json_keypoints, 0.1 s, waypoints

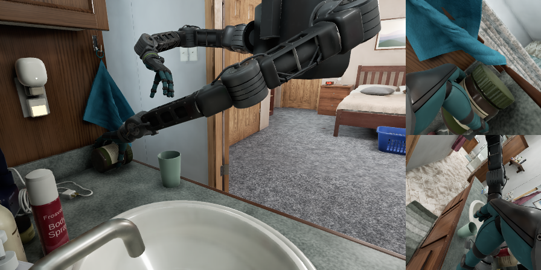R 445 -192 261, 19 19 -96, -38 92 10, 96, tips 15 -12 123, 21 106 124, 4 106 125, -13 107 122. L 652 -193 44, 33 -22 -92, -44 83 -35, 87, tips 15 2 125, 21 -102 125, 4 -97 125, -12 -98 122. Base. Camera 672 688 371, -39 -87 -29, -91 42 -2
{"right": {"points": [421.7, -214.9, 376.5, 466.8, -245.8, 255.0, 423.2, -139.0, 267.0], "thumb": [15.0, -12.0, 123.1], "index": [21.1, 105.7, 124.2], "middle": [4.0, 106.3, 125.3], "ring": [-12.5, 106.7, 121.6]}, "left": {"points": [612.6, -167.0, 154.6, 629.1, -149.1, 25.5, 675.7, -237.4, 63.4], "thumb": [15.4, 2.0, 125.1], "index": [20.5, -102.4, 125.3], "middle": [3.7, -97.1, 125.5], "ring": [-12.5, -98.3, 121.7]}, "base": [0.0, 0.0, 0.000]}

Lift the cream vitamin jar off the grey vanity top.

{"right": {"points": [421.7, -215.0, 375.9, 467.5, -245.8, 254.6, 423.1, -139.2, 266.2]}, "left": {"points": [611.3, -166.1, 153.6, 632.2, -155.7, 27.2, 672.3, -231.4, 61.2], "thumb": [16.4, -41.9, 121.1], "index": [20.8, -80.7, 129.4], "middle": [3.8, -84.4, 125.4], "ring": [-11.9, -92.5, 122.3]}, "base": [0.1, -0.2, -0.001]}
